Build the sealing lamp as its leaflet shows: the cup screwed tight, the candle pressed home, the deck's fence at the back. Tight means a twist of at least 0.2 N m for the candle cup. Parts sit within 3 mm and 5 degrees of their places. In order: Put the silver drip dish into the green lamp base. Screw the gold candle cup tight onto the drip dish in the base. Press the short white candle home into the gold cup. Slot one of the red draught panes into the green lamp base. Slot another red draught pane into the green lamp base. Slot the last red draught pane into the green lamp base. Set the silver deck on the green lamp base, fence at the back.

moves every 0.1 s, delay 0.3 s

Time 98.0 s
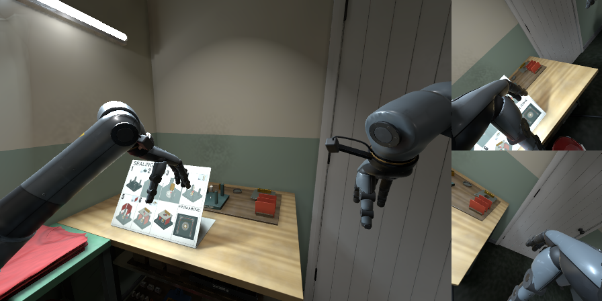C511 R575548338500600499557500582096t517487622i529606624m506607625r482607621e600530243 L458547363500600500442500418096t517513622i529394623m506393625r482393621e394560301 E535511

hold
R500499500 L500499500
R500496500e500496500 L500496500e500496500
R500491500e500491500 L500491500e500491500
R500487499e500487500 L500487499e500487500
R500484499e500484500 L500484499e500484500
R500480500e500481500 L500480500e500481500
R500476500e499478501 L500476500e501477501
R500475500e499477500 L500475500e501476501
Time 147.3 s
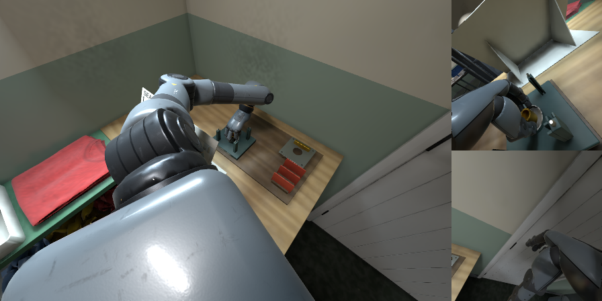C555 R615531304500600499586500552096t517487622i529606623m506607625r482607621e598512207 L507657385500600500554500584029t517476623i526430625m506431625r487460566e464572351 E559555

L500499499501449499500e465485494
L500499499501449499500
L500499499500449499500
L500500499500449499500
L500500500501449499500e470466491
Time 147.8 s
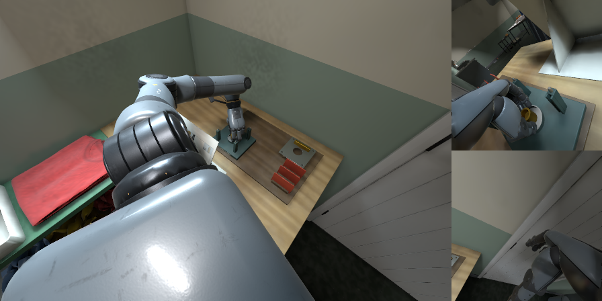C555 R615531304500600499586501552096t517487622i529606623m506607625r482607621e599512207 L506657385499600500461500592029t517476623i526430625m506431625r487460566e451569349 E559555

L500500499501450499500
L500499498500455499500
L501499498500473499500
L501500499501491499500
hold
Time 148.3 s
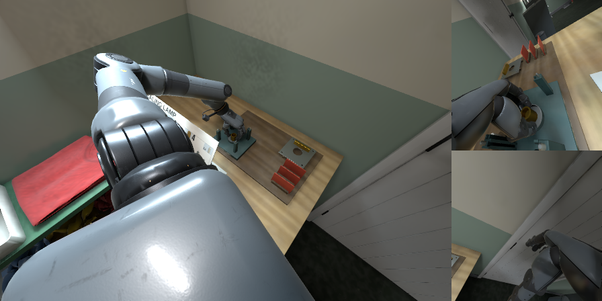C555 R615531304500600499586500552096t517487622i529606623m506607625r482607621e599512207 L506657385499600499401499510029t517476623i526430625m506431625r487460566e434550344 E559555

hold
Lt500498500i500503500m500503500
Lt500496500i500505500m500505500
Lt500496500i500505500m500505500
Lt500496500i500505500m500500499
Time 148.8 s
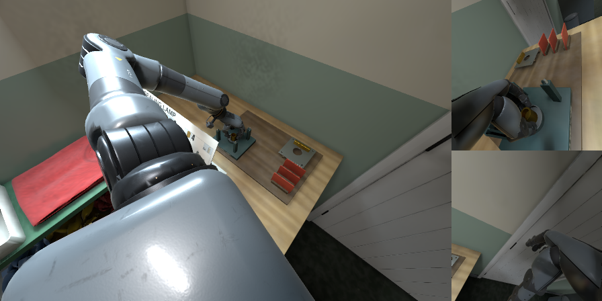C555 R615531304500600499586500552096t517487622i529606623m506607625r482607621e599512207 L506657385500600500400500495029t517476623i526430625m506431625r487460566e433547344 E559555

Lt500499500i500500499m500499500
L499500499500503500500t501487497i499507498m500508498r500500499
L500500500500520500500t502476492i499513496m500513496r500500497e498518498
L500500500500538500500t502480493
L499500501500547500500t502478492m500512495r500500497e514538503
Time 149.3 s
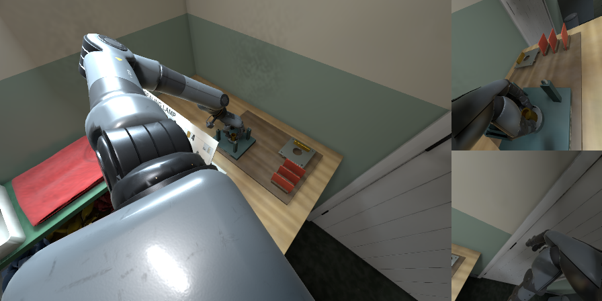C555 R615531304500600499586500552096t517487622i529606623m506607625r482607621e598512207 L506657385500600500400500495022t517472624i525434625m506433625r487460566e433548344 E559555

L499500501500551501500t502477492i499512496r500500497
L500500500500551501500t503476491i499513495m500513494
L500500500500551501500t503475490i499514495m500514494r500500497
L500500500500551501500t503477491i499512496m500512495
L500500500500551501500r500499497
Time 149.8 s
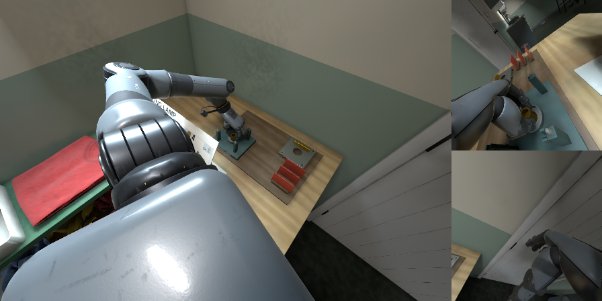C555 R615531304500600500586500552096t517487622i529606623m506607625r482607621e599512207 L506657385500600500419500559018t517470623i525435624m506435625r487460562e439563345 E559555

L500500500501551501500e532505508
L500499500501551501500
L500499500501551501500t503477492i499511497r500499499
L500500500501551501500
L500500500501551501500
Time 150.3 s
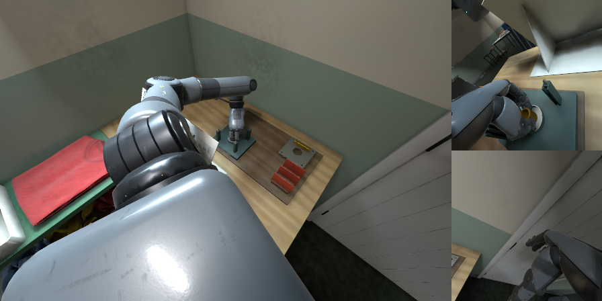C555 R615531304500600499586500552096t517487622i529606623m506607625r482607621e599512207 L507657385501600500503500600018t517470623i525436624m506436624r487459558e458572350 E559555

L500499500501549501500
L500499500501535501500t502478493m500511496r500499499
L500500500500519501500t501484495i499508498m500508497
L499500500500508500500t500494499i500503499m500503499r500501500
Lt500501500i500499500m500499500r500501501
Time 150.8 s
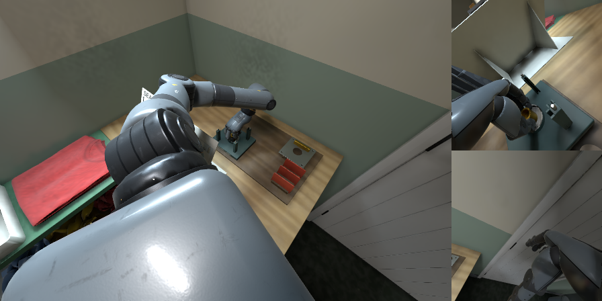C555 R615531304500600499586500552096t517487622i529606623m506607625r482607621e598512207 L507657385500600500587500549018t517470623i525436624m506436624r487458557e463572352 E559555

Lt500501500i500499500m500499500
Lt500501500i500498500m500498500
L500500500t500501500i500497500m500498500
Lt500502500i500497500m500497500
hold
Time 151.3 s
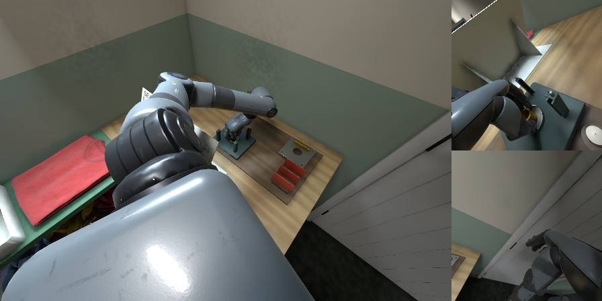C555 R615531304500600499586500552096t517487622i529606623m506607625r482607621e599512207 L507657385500600500592500539025t517474623i525433625m506433625r487458557e463571352 E559555

hold
Li500499500r500501504
Lt500501500r500502506
Lr500502506
L500500499500499500500r500501505
L500500499500495500500
L499500500500488500500r500499502
L499500500500472500500m500499500
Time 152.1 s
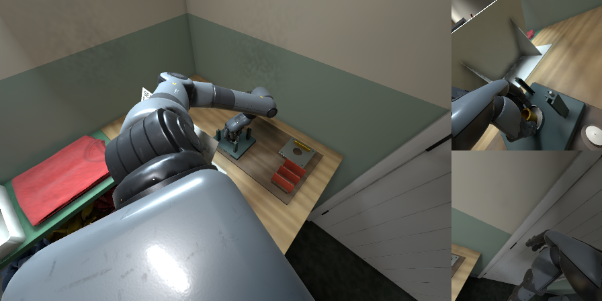C555 R615531304500600499586500552096t517487622i529606623m506607625r482607621e599512207 L507657385500600500592500540028t517476623i526431625m506431625r487460564e463571352 E559555

L499500500500457500500r500500501
L499500500500450500500
L499500499500449500500e491498499
L499499499500449499500
L499499500500449499500
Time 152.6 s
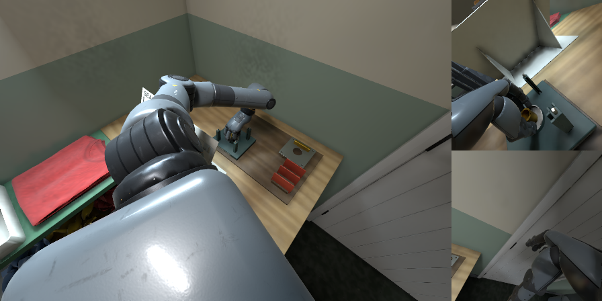C555 R615531304500600500586500552096t517487622i529606623m506607625r482607621e598512207 L507657385500600500568500573029t517476623i526431625m506430625r487460566e464573351 E559555

L499499500500450499500
L500499499500450499500
L500499499500449499500e462482491
L500499500501449499500
L500500500501449499500
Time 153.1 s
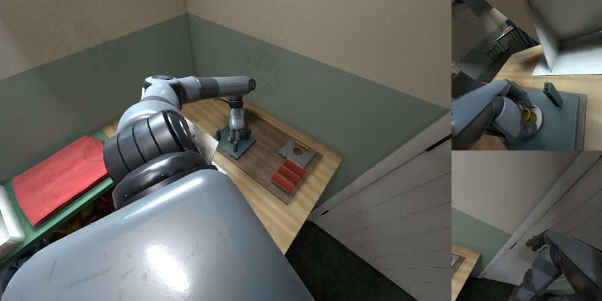C555 R615531304500600499586500552096t517487622i529606623m506607625r482607621e599512207 L506657385499600500478500598029t517476623i526431625m506430625r487460567e454571349 E559555

L500500498500450499500e470468491
L501500498500451499500
L501500499501456499500
L500499498501473499500
L500500498
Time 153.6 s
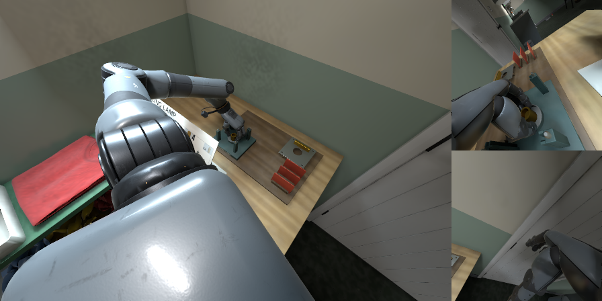C555 R615531304500600499586500552096t517487622i529606623m506607625r482607621e599512207 L506657385499600500407499536029t517476623i526431625m506430625r487460567e435558344 E559555

hold
hold
hold
hold
L500499499500500500500t500495500i500505500m500505500
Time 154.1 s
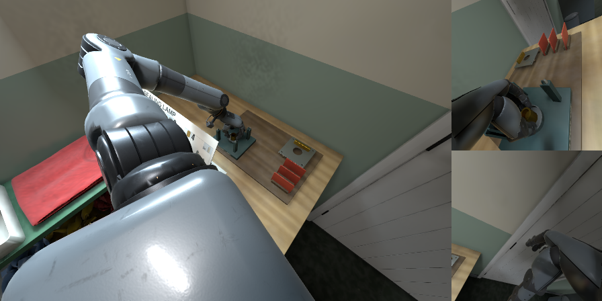C555 R615531304500600499586500552096t517487622i529606623m506607625r482607621e598512207 L506656385500600500400500494029t517476623i526431625m506430625r487460567e433547344 E559555

L501499499500499500500
L501499499i500505500m500505500
Lt500499500i500501500m500501500
Lt501488496i500506498m500506497r500500499
L499500500500503500500t503475491i499512496m500512495r500500497
